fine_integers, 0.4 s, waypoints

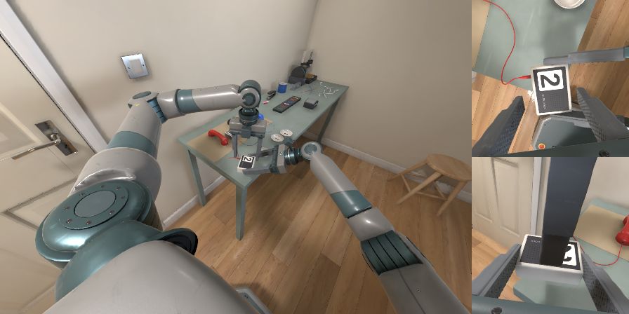R 522 347 870, -40 80 -44, 89 45 0, 89. L 514 354 919, 1 0 -100, 48 -88 0, 81. Camera 118 59 1365, 55 49 -68, 67 -75 0
52238,34698,86954,-10990,-17908,-6890,8928,51419,35447,91852,30436,7714,108,8135

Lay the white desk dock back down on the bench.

51882,34711,86987,-10794,-17896,-6785,7931,51087,35177,87103,30514,7487,126,8135
